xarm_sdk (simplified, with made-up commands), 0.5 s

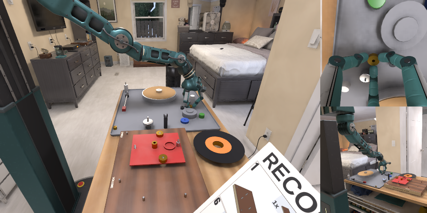R 659 87 21, 0 0 -100, -99 16 0, 24, tips 0 -21 151, 17 10 150, -17 10 151. Base. Camera 445 -671 423, 7 88 -47, 100 -8 -1
arm.set_servo_cartesian([659.1, 87.0, 20.8, -179.9, 0.2, -99.1])
arm.set_gripper_position(136)
arm.move_thumb(0.0, -21.2, 150.9)
arm.move_index(16.9, 9.8, 150.2)
arm.move_middle(-17.0, 9.8, 150.6)
base.move(0.0, 0.0, 0.0)

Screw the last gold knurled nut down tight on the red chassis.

arm.set_servo_cartesian([658.8, 86.8, 19.3, -179.9, 0.2, -99.0])
arm.set_gripper_position(146)
arm.move_thumb(0.0, -20.2, 152.5)
arm.move_index(17.3, 9.9, 152.6)
arm.move_middle(-16.7, 9.5, 152.7)
